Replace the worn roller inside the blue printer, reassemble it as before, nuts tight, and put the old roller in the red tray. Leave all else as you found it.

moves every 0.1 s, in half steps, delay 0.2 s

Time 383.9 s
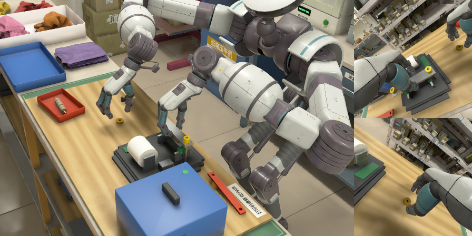C535 R454721579500600501414500449050t522523654i530593655m506593654e462661708 L505708539502600502586497551025t521465656i531419657m504419657e615680481

L500510500
L500510500
L499510502
L500510500
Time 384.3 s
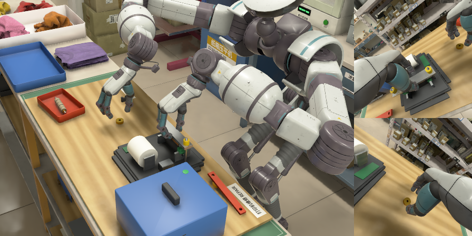C535 R454721579500600501414500449050t522523654i530593655m506593654e462661708 L505710539503600502586497551025t521465656i531419657m504419657e616680480

L500510500
L500510500
L500510500
L500510500
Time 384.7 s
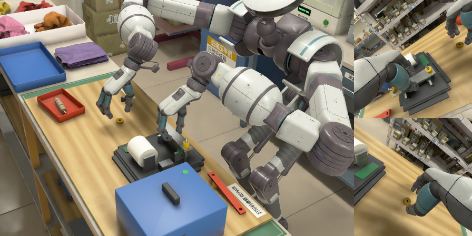C535 R454721579500600501414500449050t522523654i530593655m506593654e462661708 L505713539503600502586497551025t521465656i531419657m504419657e616681480

L500508500
hold
L500500500
hold
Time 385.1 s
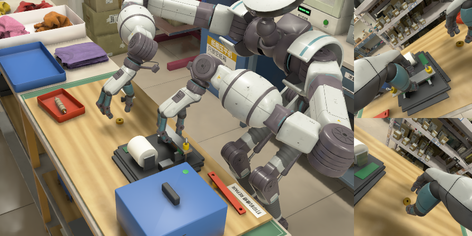C535 R454721579500600501414500449050t522523654i530593655m506593654e462661708 L505715539502600502586497551025t521465656i531419657m504419657e616682480

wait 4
Lt498489497i500510497m501510496
Lt500499500i500501500m500501500
L500500500500502500500t501500500i500499500m500499500
Lt500499500i500498500
L502500501500502500500t500499500m500499500
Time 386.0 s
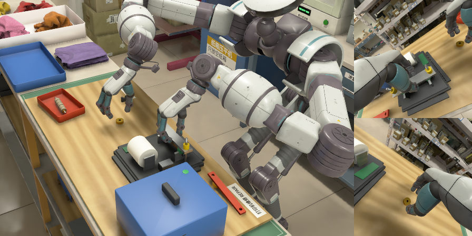C535 R454721579500600501414500449050t522523654i530593655m506593654e462661708 L505715539502600502586497551028t521468657i531419657m504419657e616682480

L500500500500502500500i500499500m500499500
L500500500500502500500t500503499i500495499m500495499
L500496500500502500500t500504497i499495498m501494498
L500478500t500504496m501494498
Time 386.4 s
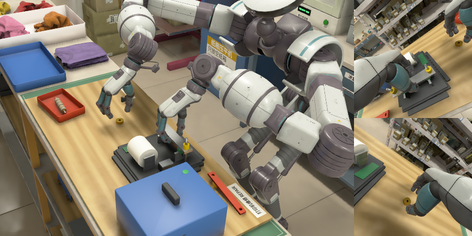C535 R454721579500600501414500449050t522523654i530593655m506593654e462661708 L505715539502600502587497550031t521468657i531417657m504417657e617682480

L501458498t500504498i499495500m501494499
L504436495t500502499i499498500m501497499
L512426489t501500500i499500500m501499500
L532442467503500502500i500502500m501502500e548474495
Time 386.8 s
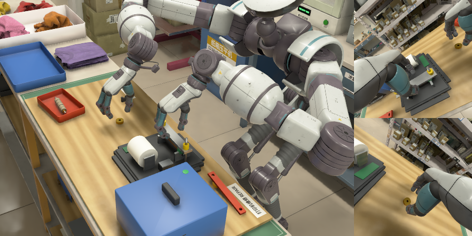C535 R454721579500600501414500449050t522523654i530593655m506593654e462661708 L506708538502600501587497549042t521472653i530411655m505410655e616681480

L552468441505500504500t500499500i500502500m500503500
L568488424506498505500t500499500m500503500
L575498419506498505500
L577502416506498505500
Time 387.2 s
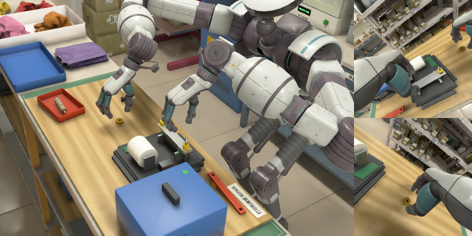C535 R454721579500600501414500449050t522523654i530593655m506593654e462661708 L513698530500600504587498549040t522472653i530412655m506411655e626676479

L576502415505498504500e634506512
L575504416505498504500e630500519
L573510418506498505500e624500527
L568532421505498504500
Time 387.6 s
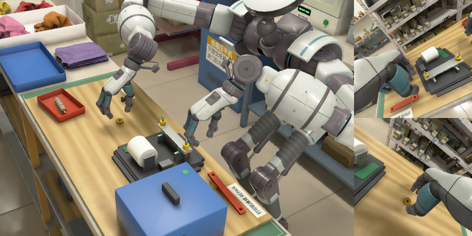C535 R454721579500600501414500449050t522523654i530593655m506593654e462661708 L529698512497600507586499550038t522471653i530413655m506413655e654679480

L559556429503498502500
L542578447
L528588461502500501500
L514578476
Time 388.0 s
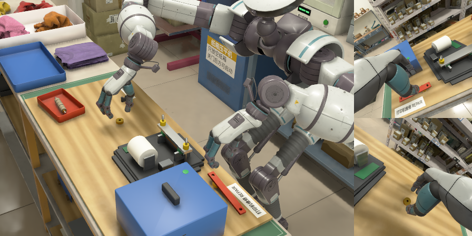C535 R455721579500600501414500449050t522523654i530593655m506593654e462661708 L543707496494599511586500551038t522471653i530413655m506413655e678680486

L508556486
L504528495
L501508498
hold
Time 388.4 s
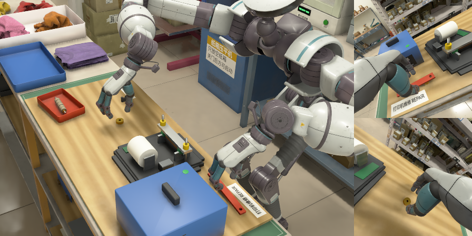C535 R454721579500600501414500449050t522523654i530593655m506593654e462661708 L546721492494599512586499551038t522471653i530413655m506413655e687681490

hold
L499516502498500499500
L499534502
L499544502498502499500
L500540500
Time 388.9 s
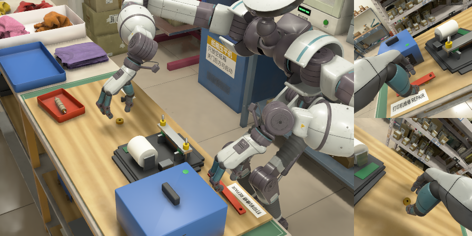C535 R455721579500600501414500449050t522523654i530593655m506593654e462661708 L546723492494599511586500551038t522471653i530413655m506413655e687681490

L500524500
hold
hold
hold
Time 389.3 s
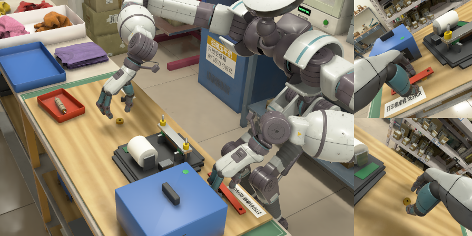C535 R454721579500600501414500449050t522523654i530593655m506593654e462661708 L546731492495599510586499551038t522471653i530413655m506413655e687682490

hold
Lt501483500i501511501m500513501
Lt502477499i501514499m500516498
Lt502479498i500515498m500517497
Lt502483497i499518495m501519493
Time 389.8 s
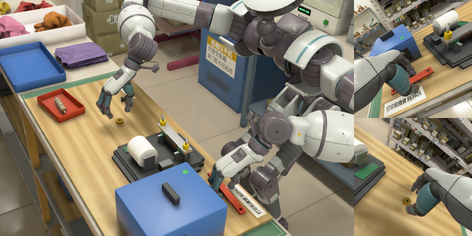C535 R454721579500600501414500449050t522523654i530593655m506593654e462661708 L546730492494599510586500551025t522464654i530418656m506419656e687682490

Lt503473493i499519495m501520492
Lt503464488i499518495m501521489
Lt501462488m501521488
Lt499461487
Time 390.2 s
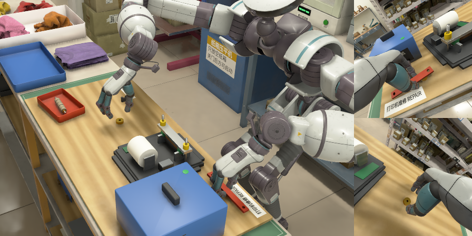C535 R454721579500600501414500449050t522523654i530593655m506593654e462661708 L546730492494599510586500551016t524463656i530425655m506428654e687682490

L500502500t498460485
hold
hold
hold
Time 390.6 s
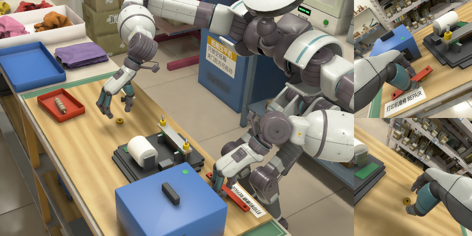C535 R455721579500600501414500449050t522523654i530593655m506593654e462661708 L546730492494599511586500551015t524461656i529424656m504428654e687682490

L500484500
L498462503498502499500
L495434509495506496500
L490412515492510494500
L484400523491512493500e453492478
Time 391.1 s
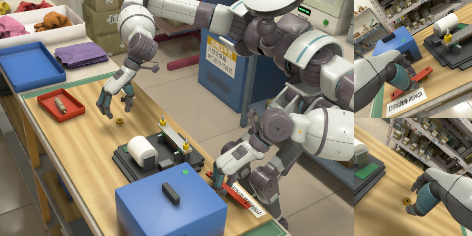C535 R454721579500600501414501449050t522523654i530593655m506593654e462661708 L546726492494599510587500550015t524461656i529424656m504428654e687682490

L478404531491512493500e437488476
L461420546493512492500e418490471
L446442562497508495500e404494470
L434468570497504498500e396492473
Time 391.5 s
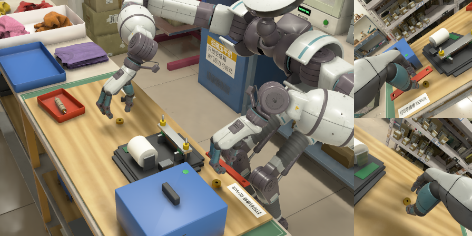C535 R455721579500600501414500449050t522523654i530593655m506593654e462661708 L543707496499600504590499543015t524461656i529424656m504428654e678680486

L429486576498502499500
L428496578
L428498578
L429500576e390492494
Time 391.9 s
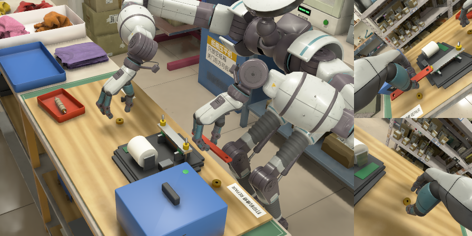C535 R454721579500600501414500449050t522523654i530593655m506593654e462661708 L530699510502600502592497540015t524461656i529424656m504428654e657679481

L429500576e394490498
L433500574e394490505
L438502568
L455512553
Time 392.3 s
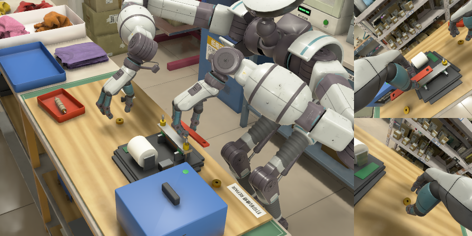C535 R454721579500600501414501449050t522523654i530593655m506593654e462661708 L515699527502600502592497539015t524461656i529424656m504428654e633678479

L474520536
L489514517
hold
hold
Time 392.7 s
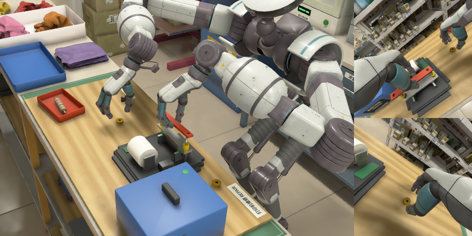C535 R454721579500600501414501449050t522523654i530593655m506593654e462661708 L505701539503600502592497540015t524461656i529424656m504428654e617678480

hold
L501500498505502504500
L502502497508504506500
L502506497
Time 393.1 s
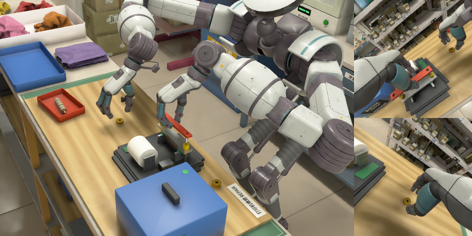C535 R455721579500600501414500449050t522523654i530593655m506593654e462661708 L505702539502600502592497539015t524461656i529424656m504428654e616679480

L503510500
L500512500
L500510500
hold
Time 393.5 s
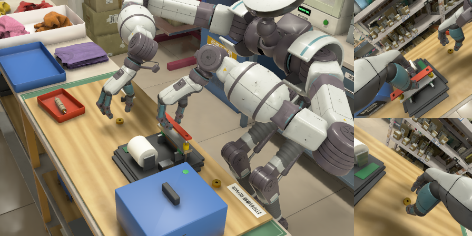C535 R455721579500600501414500449050t522523654i530593655m506593654e462661708 L505703539499600505593499538015t524461656i529424656m504428654e619681480

L500500500
hold
hold
L500502500
L500508500503500500500
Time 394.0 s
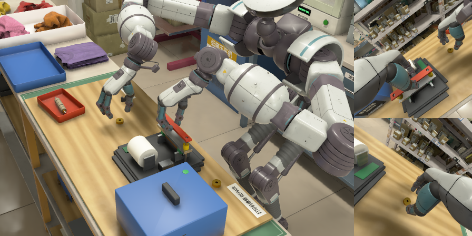C535 R455721579500600501414500449050t522523654i530593655m506593654e462661708 L505704539499600505593499538015t524461656i529424656m504428654e620681480

L500510500
L500510500
L498508499
L498508499
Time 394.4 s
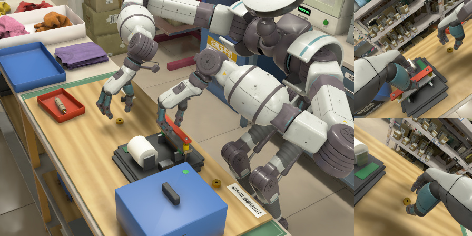C535 R454721579500600501414500449050t522523654i530593655m506593654e462661708 L505706539499600507593498538015t524461656i529424656m504428654e620682480

L500506500
L502504501
L502506501
L500506500
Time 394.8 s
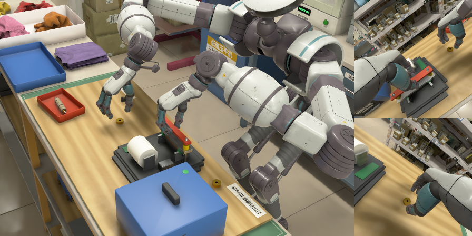C535 R455721579500600501414500449050t522523654i530593655m506593654e462661708 L505707539499600507593498538015t524461656i529424656m504428654e620683480

L500504500
L500504500
L500506500e503496500
L500506500
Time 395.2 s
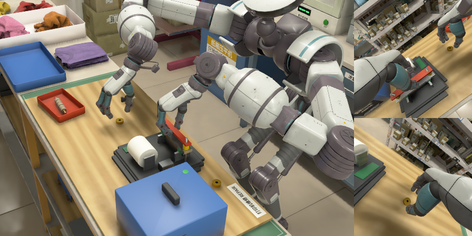C535 R454721579500600501414500449050t522523654i530593655m506593654e462661708 L505709539500600507593498538015t524461656i529424656m504428654e621684480

L500500500
hold
hold
hold
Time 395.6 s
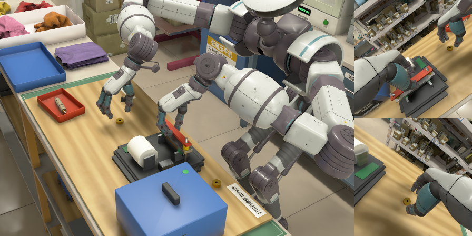C535 R455721579500600501414500449050t522523654i530593655m506593654e462661708 L505709539500600507593498538015t524461656i529424656m504428654e621683480

L500500500
hold
Lt494485495i500516495m503519490
R501512498 Lt497493498i500508498m501510496
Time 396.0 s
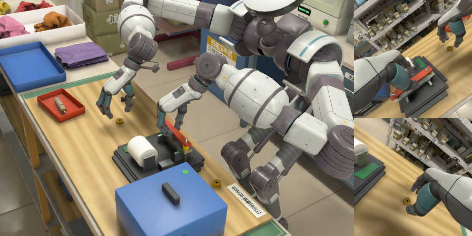C535 R455721579500600501414500449050t522523654i530593655m506593654e462661708 L505709539500600507593498538015t524461656i529424656m504428654e621683480

R501528498 Lt500499500i500499500m499500500
R503540500 Lt500498500m499498500
R503544500 Lt500498500i500497500m500498500
R503532500 Lm500499500
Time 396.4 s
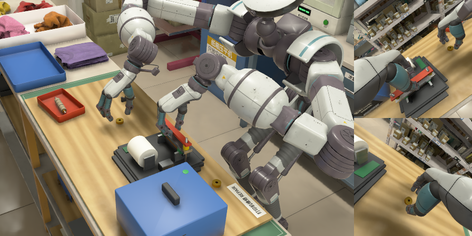C535 R455725579500600501414501449050t522523654i530593655m506593654e462663707 L504709539500600507593498538018t524465656i529424656m504428654e621683480

R500516500 Lt500500499i500498500m500499500
Lt500503499i500495500m500495500
R500500500 Lt499506497i500495499m501490500
Lt498506497i500494499m502488500
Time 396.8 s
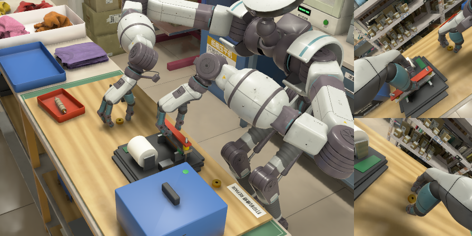C535 R455730579500600501414500449050t522523654i530593654m506593654e461666707 L505709539500600507593498538020t524464656i530421656m504426654e621683480

Lt498506498i500493499m502489500
Rt500502500i500498500m500498500 Lt499506499i500491499m501490500
Rt500505500i500495500m500495500 L500500500500502500500t499508500i500490500m500490500
Rt500505500 Li500493500
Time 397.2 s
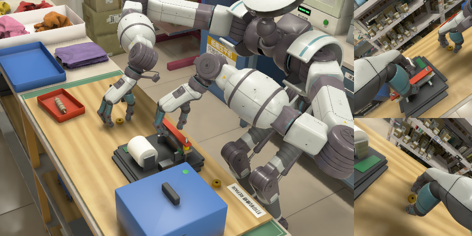C535 R455730579500600501414500449050t522523654i530593655m506593654e461666707 L505709539500600507593498538037t522471653i530413655m506412654e621683480

Rt500505500i500495500m500495500 L500500500500502500500t500504500i500498500m500497500
Rt500505500i500495500m500495500 L500498500t500501500m500501500
Rt500505500i500495500m500495500 L500486500497498500500m500502500
Rt500505500i500495500m500495500 L500472500496492499500i500501500
